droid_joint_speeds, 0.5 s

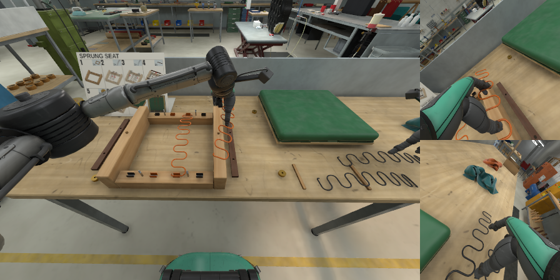R joints 52 77 -41 70 46 -84 81, 457 -693 82, 0 4 -100, -1 -100 -4, 95, tips 15 -9 124, 24 99 126, 6 103 125, -10 40 66, -21 39 59. L joints 93 16 -79 88 54 -80 66, 568 -64 154, -6 -7 -100, -99 12 5, 76, tips 14 -3 125, 24 -100 126, 6 -90 125, -10 -41 56, -22 -41 51. Torso joints 217. Base. Head 0 38. Camera 154 0 467, 68 0 -73, 0 -100 0

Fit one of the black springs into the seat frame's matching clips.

[0.00, 0.00, 0.00, 0.00, 0.00, 0.00, 0.00, 0.01, 0.000, 0.000, 0.000, 0.000, 0.000, 0.000, 0.000, 0.000, 0.000, 0.000, 0.000, 0.000, 0.000, 0.000, 0.000, -0.12, 0.75, 0.18, 0.48, 0.17, 0.07, -0.14, 0.36, 0.000, 0.000, 0.000, -0.002, 0.001, 0.000, 0.000, 0.000, 0.000, 0.001, -0.003, -0.001, -0.001, -0.002, -0.001, -0.002, 0.000, 0.000, 0.000, 0.00, 0.00]
